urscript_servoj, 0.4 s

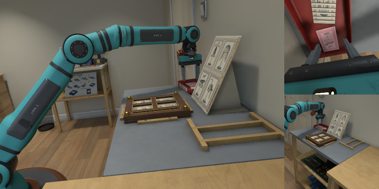R joints -30 39 55 0 86 -75, 894 482 50, 0 0 -100, -96 -26 0, 65. Camera 801 -584 293, -16 95 -28, 99 14 -11
servoj([-0.5239, 0.6764, 0.9654, 0.0031, 1.4952, -1.3131])
rq_move(104)

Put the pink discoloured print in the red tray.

servoj([-0.5470, 0.5658, 1.0007, 0.0028, 1.5714, -1.2897])
rq_move(30)
